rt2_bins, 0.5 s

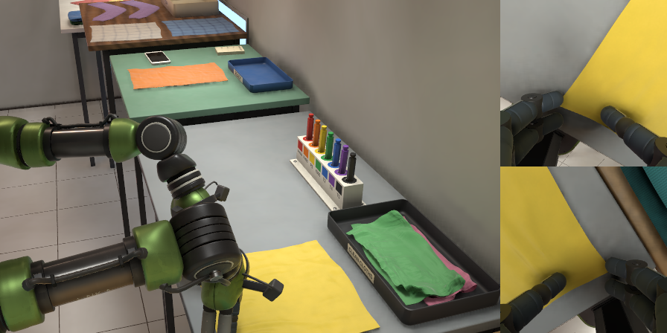R 414 -140 17, 1 -1 -100, -50 -86 0, 37, tips 0 -26 145, 12 29 147, -12 28 146. L 410 54 17, 1 0 -100, 50 -86 0, 36, tips 0 25 145, 12 -28 147, -12 -27 146. Base. Camera 271 -760 634, 25 85 -46, 96 -28 0

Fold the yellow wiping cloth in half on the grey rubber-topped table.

0 128 130 129 128 128 128 167 128 124 129 128 128 128 128 128 128 128 127 128 128 128 128 167 128 131 128 128 128 128 128 128 128 128 128 128
